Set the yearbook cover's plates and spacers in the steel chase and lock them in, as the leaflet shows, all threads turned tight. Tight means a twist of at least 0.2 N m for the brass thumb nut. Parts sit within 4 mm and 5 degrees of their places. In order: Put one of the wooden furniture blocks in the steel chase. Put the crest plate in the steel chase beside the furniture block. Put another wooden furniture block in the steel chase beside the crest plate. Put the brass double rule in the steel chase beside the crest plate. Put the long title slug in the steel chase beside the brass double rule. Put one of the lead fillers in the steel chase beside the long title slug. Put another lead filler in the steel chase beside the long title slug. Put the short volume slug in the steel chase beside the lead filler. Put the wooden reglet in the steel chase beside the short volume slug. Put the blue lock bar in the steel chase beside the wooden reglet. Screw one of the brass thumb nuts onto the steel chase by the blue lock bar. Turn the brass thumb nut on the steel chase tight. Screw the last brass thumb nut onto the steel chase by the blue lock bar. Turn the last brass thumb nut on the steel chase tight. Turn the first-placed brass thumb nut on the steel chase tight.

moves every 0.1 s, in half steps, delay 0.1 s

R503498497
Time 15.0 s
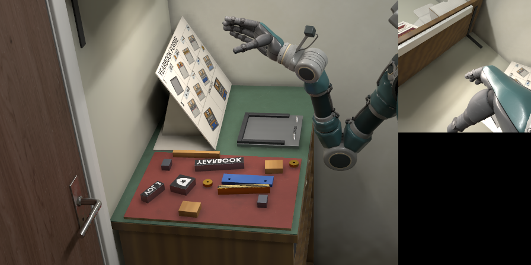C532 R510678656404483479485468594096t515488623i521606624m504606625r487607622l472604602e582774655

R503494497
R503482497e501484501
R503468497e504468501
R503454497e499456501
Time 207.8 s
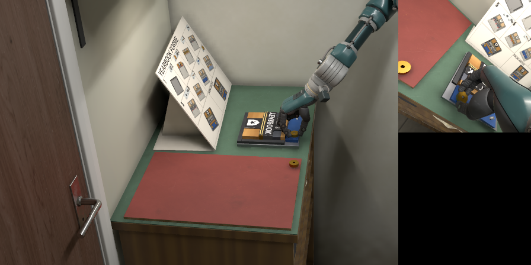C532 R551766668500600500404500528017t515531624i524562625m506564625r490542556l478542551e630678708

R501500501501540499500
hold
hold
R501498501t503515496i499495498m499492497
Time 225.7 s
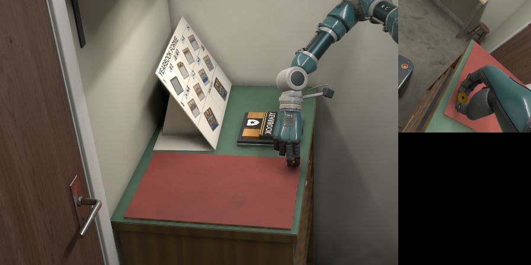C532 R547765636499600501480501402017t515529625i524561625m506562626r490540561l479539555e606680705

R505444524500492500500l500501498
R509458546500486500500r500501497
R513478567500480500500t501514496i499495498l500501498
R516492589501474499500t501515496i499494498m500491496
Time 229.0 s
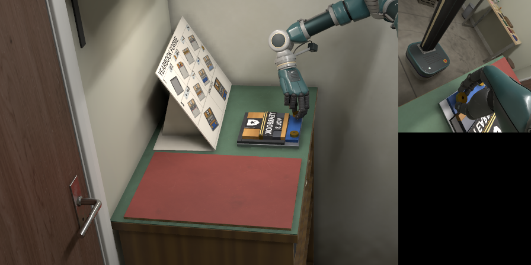C532 R555764694494600498535500406017t516529625i524561625m507562626r490543556l478541550e620681708

hold
Rm500493498
hold
hold
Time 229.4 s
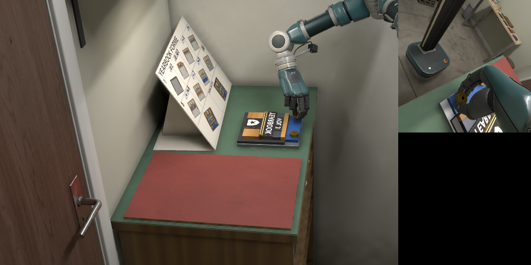C532 R556765694494600498535500406017t516529625i524561625m507562626r490543556l478541550e620681708

hold
R503498497
hold
hold
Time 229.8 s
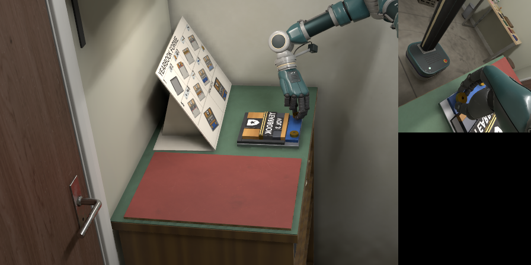C532 R556765694494600498535500406017t516529625i524561625m507562627r490543556l478541550e620681708

R501500496503500494500t501515496i499495498m499492496
R500502494505500489500
R500502494504502490500t501516495
R503502494501508496500t501518495i499494499m500492497
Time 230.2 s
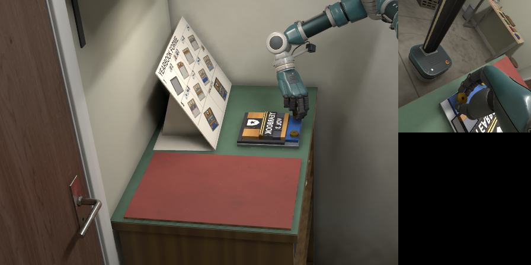C532 R555765694499600501535501406017t516528625i523560625m506561626r490543556l478541550e617681707

R503500494500524500500t501520494i499493498m500491496
R503498494500546500500t501522493
R503498494500576500500t501521493
R501500496500600500500
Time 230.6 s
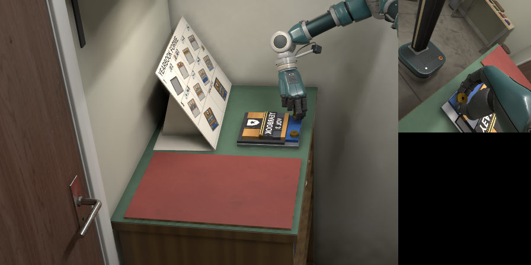C532 R556765693500600501502501400017t515528625i524559625m507561626r490543556l478541550e625681708

R501500496500610500500
R501500496500612500500
R500498497500602500500e578492493
R500500497500592500500t504521494m499489496
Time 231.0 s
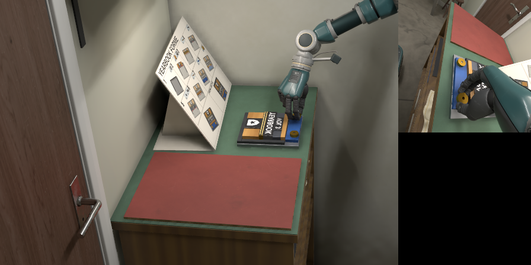C532 R555766693501600501431502428016t514529625i524559625m507562626r490543556l478541550e642679707

R501500499500580500500e536472490
R501498499500564503500
R501498499501550501500e503468497
R500498497500542500500
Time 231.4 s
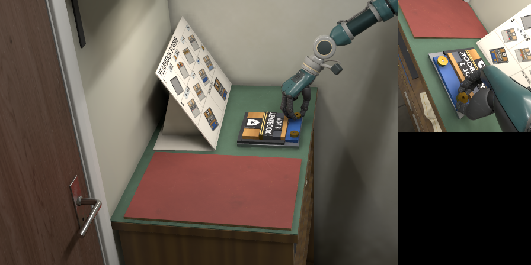C532 R555766693501600501405501469016t515530625i524561625m506562626r490543556l478541550e647673706

R500500497500540500500
R500498497500542500500t503517495
R501500496500546500500t502514496i499494498m500491496
R501500496500550500500
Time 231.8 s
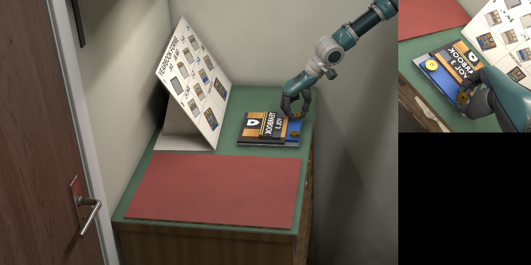C532 R555766693501600500400501499017t516530625i524561625m506562626r490543556l478541550e648672706

R503500497500552500500t502516495i498493498m500490496
R501500499500552500500t502518495m499489496
R501500499500564500500t503519494i498491497m499488495
R501500499500586500500
